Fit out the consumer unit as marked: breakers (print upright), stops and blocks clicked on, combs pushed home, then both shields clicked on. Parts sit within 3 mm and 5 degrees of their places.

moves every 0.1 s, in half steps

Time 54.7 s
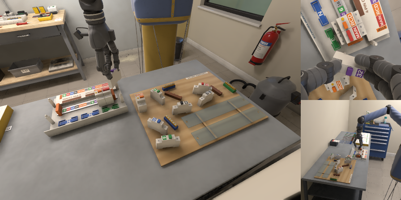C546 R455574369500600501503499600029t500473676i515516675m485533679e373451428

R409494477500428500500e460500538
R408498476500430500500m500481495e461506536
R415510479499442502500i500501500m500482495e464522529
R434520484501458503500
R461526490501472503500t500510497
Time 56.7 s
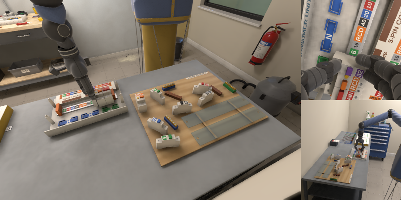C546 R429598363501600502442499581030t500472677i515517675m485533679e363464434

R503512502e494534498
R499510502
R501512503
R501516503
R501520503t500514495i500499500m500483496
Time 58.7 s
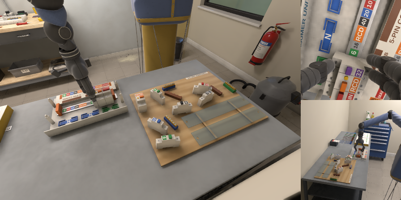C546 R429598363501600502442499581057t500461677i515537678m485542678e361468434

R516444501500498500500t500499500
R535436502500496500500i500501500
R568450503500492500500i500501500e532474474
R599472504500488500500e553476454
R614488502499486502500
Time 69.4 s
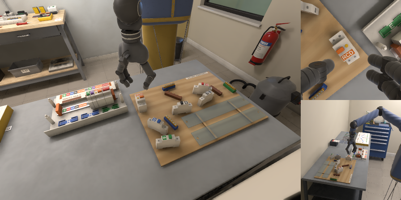C546 R487586361499600501407499536056t500460677i515538678m485539678e400456407

R625496505499460497500
R625498505498460499500
R623498504498460499500e607496463
R626498503500462500500
R626496503498464499500
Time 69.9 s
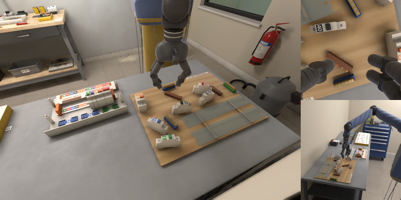C546 R521586362499600501400499499056t500460677i515538678m485539678e429454397

R623496504498466499500
R621496502498468499500
R620498504498472499500e608506486
R606502504498478499500e598506491
R584508504498484499500e578510495
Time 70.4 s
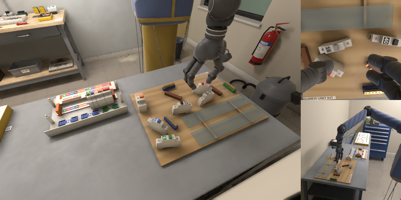C546 R553586362499600500404500471056t500460677i515538678m485539678e458454392

R555516504499490497500
R529520503499494497500
R512514501
hold
hold
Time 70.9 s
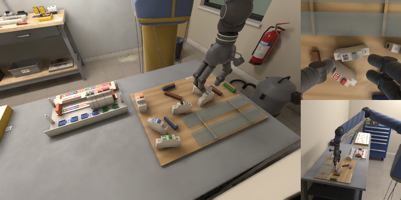C546 R561590362501600500406501466056t500460677i515538678m485539678e466457392

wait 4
R501498503
hold
hold
hold
R501510503499498502500t500502499i500499500m500498499
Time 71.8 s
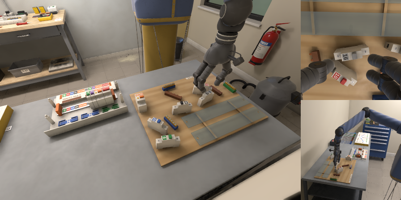C546 R560590362501600500406501466056t500460677i515538678m485539678e465457392

R499524502t500509498i500494499m500493498
R499532502t500503499i500498500m500497499
R500534500t500510498i500493499m500492499
R502528501t500497501i500501501m500501501
R503520502m500502501
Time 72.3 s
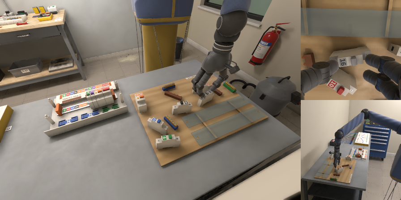C546 R560598362500600500406500466043t500468675i515533677m485532677e467462390

R502508504500500500500t500494502
R501502503
hold
hold
Rt500505500i500496500m500496500
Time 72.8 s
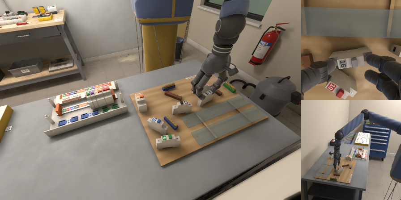C546 R560600362500600500406500466051t500462677i515536678m485536678e467463390

Rt500512500i500489500m500489500
Rt500506498i500496499m500497499
Rt500503498
Rt500507498i500493498m500496499
hold
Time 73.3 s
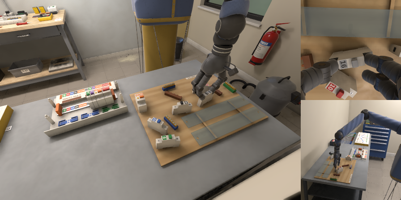C546 R560600362500600500406500466039t500469676i515531678m485529677e467463390

Rt500508499i500492499m500493500
Rt500507499i500491499
Rt500508498i500490498m500497499
Ri500489498m500497499
Rt500510497i500488497m500497499
hold
Rt500511497i500487497m500497500
hold
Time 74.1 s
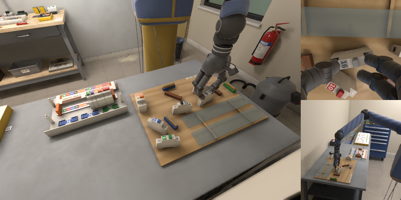C546 R560600362500600500406500466033t500471676i515531678m485521676e467463390

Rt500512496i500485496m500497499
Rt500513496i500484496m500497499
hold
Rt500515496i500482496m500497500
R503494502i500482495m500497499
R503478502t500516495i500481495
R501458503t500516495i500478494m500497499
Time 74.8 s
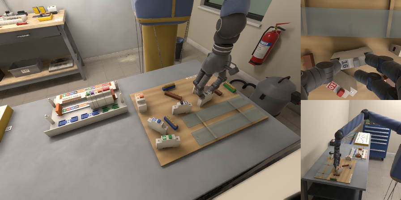C546 R560598362500600500406500466029t500472676i515532679m485516675e467462390

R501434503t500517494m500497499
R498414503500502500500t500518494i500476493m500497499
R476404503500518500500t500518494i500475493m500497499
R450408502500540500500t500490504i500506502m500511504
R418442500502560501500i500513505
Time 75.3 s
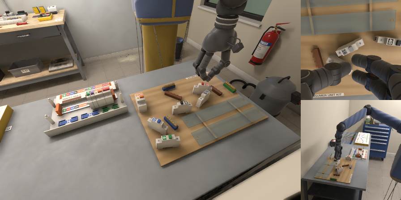C546 R554577362500600499402500480002t500488671i515511673m485514674e457450394

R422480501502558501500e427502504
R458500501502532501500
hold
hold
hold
